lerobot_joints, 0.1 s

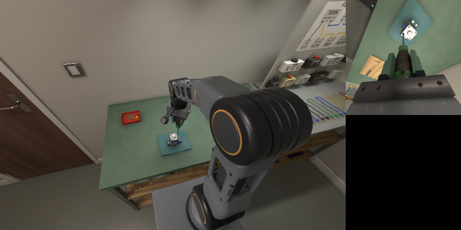R joints -2 2 120 0 59 -138, 410 13 232, 0 -1 -100, 64 77 -1, 31. Torso joints 567. Base. Head -15 47. Camera 16 146 715, 66 -18 -73, -26 -97 0
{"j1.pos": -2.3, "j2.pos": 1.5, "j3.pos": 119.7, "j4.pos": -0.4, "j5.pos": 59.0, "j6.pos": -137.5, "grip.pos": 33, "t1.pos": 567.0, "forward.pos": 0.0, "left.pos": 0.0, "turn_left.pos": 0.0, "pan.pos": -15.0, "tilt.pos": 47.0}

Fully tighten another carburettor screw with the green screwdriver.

{"j1.pos": -2.3, "j2.pos": 1.9, "j3.pos": 119.7, "j4.pos": 0.0, "j5.pos": 58.5, "j6.pos": -108.1, "grip.pos": 25, "t1.pos": 566.7, "forward.pos": 0.0, "left.pos": 0.0, "turn_left.pos": 0.0, "pan.pos": -15.0, "tilt.pos": 47.0}
